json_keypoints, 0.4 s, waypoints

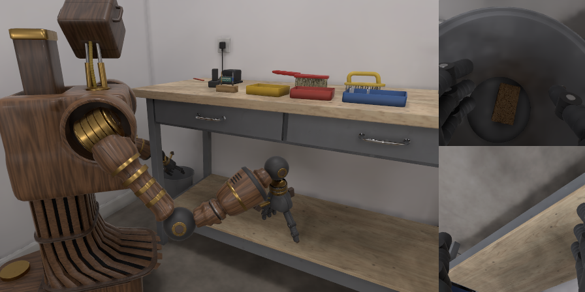R 624 -323 499, 19 9 -98, -19 98 5, 126, tips 0 -75 145, 23 74 147, 0 74 147, -23 74 147. L 393 750 270, 52 43 -74, 73 -68 11, 79, tips 0 49 145, 23 -48 147, 0 -48 147, -23 -48 147. Camera 190 -1088 1075, 25 91 -32, 96 -27 0
{"right": {"points": [601.2, -334.2, 615.9, 638.4, -395.1, 494.9, 610.5, -251.9, 502.4], "thumb": [0.0, -75.3, 145.1], "index": [23.0, 73.7, 146.7], "middle": [0.0, 73.7, 146.7], "ring": [-23.0, 73.7, 146.7]}, "left": {"points": [330.6, 697.5, 358.1, 428.6, 716.1, 275.0, 356.5, 783.4, 264.1], "thumb": [0.0, 49.3, 144.9], "index": [23.0, -47.5, 146.7], "middle": [0.0, -47.6, 146.7], "ring": [-23.0, -47.6, 146.7]}}

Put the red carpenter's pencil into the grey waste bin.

{"right": {"points": [601.0, -334.3, 615.9, 638.2, -395.2, 494.9, 610.3, -252.0, 502.5], "index": [23.0, 73.6, 146.8], "middle": [0.0, 73.6, 146.8], "ring": [-23.0, 73.6, 146.8]}, "left": {"points": [333.0, 708.3, 393.0, 421.8, 717.0, 298.4, 375.1, 803.7, 315.4], "thumb": [0.0, 50.3, 144.8], "index": [23.0, -48.3, 146.7], "middle": [0.0, -48.3, 146.7], "ring": [-23.0, -48.4, 146.7]}}
